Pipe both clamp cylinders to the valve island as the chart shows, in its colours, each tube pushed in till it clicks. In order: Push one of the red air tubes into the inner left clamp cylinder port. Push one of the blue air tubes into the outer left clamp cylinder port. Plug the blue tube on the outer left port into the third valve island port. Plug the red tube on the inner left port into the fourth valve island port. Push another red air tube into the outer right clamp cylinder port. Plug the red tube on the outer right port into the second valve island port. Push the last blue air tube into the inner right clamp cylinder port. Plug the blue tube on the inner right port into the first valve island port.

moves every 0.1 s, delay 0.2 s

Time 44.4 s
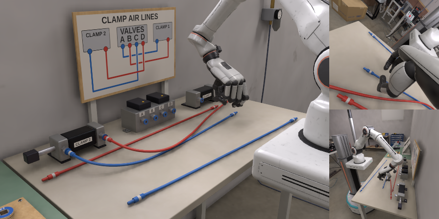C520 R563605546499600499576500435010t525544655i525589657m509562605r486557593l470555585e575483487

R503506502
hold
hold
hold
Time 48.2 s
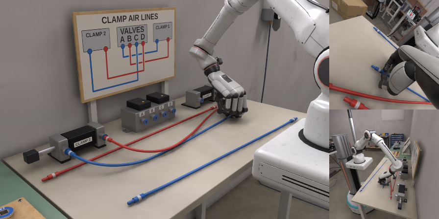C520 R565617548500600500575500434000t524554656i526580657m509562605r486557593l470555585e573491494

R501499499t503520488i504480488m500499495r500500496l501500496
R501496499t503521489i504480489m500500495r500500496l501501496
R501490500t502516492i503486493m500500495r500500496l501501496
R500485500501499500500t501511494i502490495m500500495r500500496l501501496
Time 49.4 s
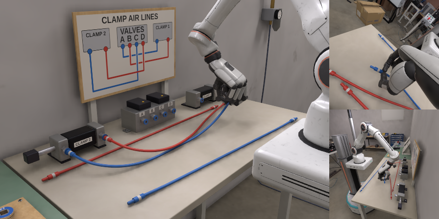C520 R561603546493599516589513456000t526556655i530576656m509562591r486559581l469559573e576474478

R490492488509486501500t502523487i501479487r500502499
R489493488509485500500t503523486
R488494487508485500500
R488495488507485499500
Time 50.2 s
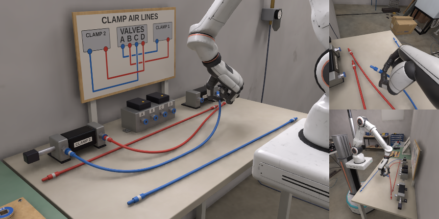C520 R550597537481592534598518505000t525556655i527575656m509564589r486561579l469560572e579461456

R487497489503484496500
R486498489503484496500
R486499489503484496500
R486500488503483495500
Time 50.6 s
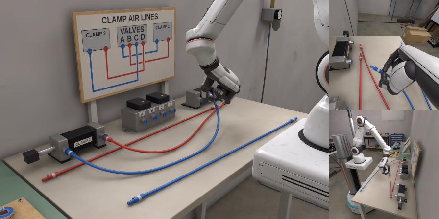C520 R543595532478592534595511531000t525556655i527575656m509564589r486561579l469560572e580459451

R485501488502483495500
R484502488501484495500
R485504488499484495500
R484505489497484494500t502522487i503481488
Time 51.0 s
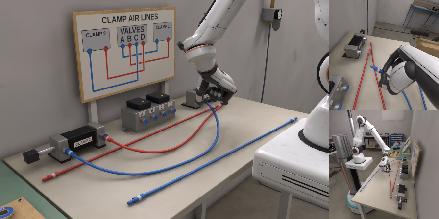C520 R537596526477592532584502554000t525556655i527575656m509564589r486561579l469560572e579458447

R484506489495485493500t502517490i502485491m500501498r499501498l500500499
R483507489494487492500t501513493i501489494
R480509490491491492500t500511494i500491495m500500499
R477510491489496491500t501513493i501489494m500500501r500500501l501500501
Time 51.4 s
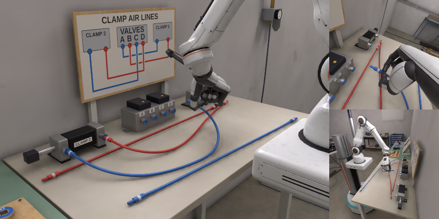C520 R529599521481596522569497572000t526556655i528575656m509564588r486562579l468560571e577458446

R476511494490499492500t502515492i503487493
R477511498491500493500t502517490i503485491m500500501
R480511503493500496500t502519489i502483489
R483509506496499498500t501521488i501481488
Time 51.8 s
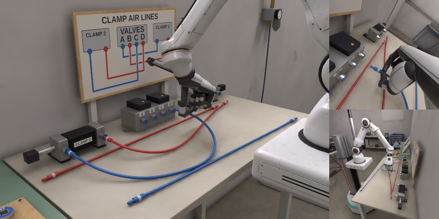C520 R520604516494600508565498576000t526556655i529576657m509565588r486562579l468560572e568463449

R489506506t502523486i502479486
R494503505i503479487
R499501503
Rt502519489i503483490r500500499
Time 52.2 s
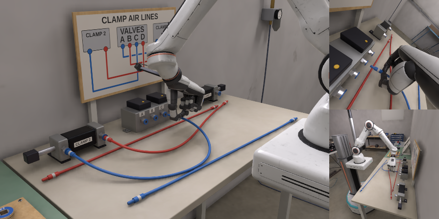C520 R513607518498600502564500577000t525556655i527575656m509564589r486562579l468560572e560469453

R501499500t501515492i502487493m500501498r500501498l500500499
Rt501511494i502491495
Rm500500499r500500499
R501499500i502490495m500499501
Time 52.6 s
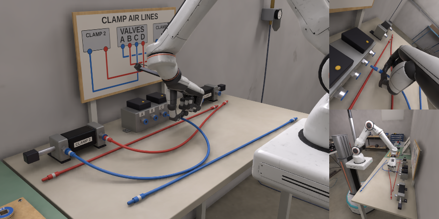C520 R513608519497600502564500577000t525556655i526575656m509565588r486562578l468560571e559469454

R499499503t501512494r500499501l501500501
R497500505
R497500505m500500501
R498499503
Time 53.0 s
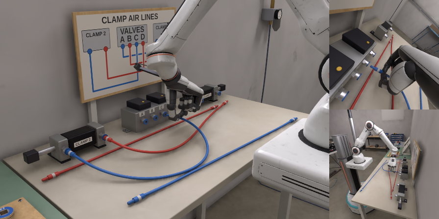C520 R512608520497600502564500577000t525556656i527576657m509564588r486561579l468560571e559470454

R499499502
hold
R499499501
R499499502
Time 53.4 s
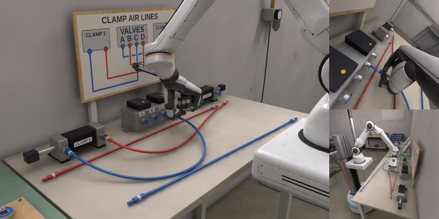C520 R511608521497600502564500577000t525556656i527576657m509564589r486561579l468560572e558471455

hold
hold
hold
R498500499501503501500
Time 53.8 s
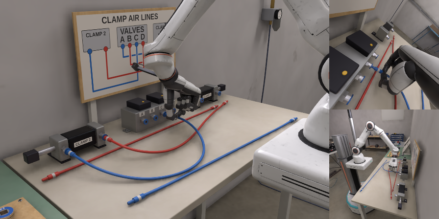C520 R510608522497600502564500577000t525556656i527576657m509564589r486561579l468560572e558471455

R496500500502505502500
R495500502t501513493i502489494
R495499505t502516491i503486492
R494499506t502518490i503484491
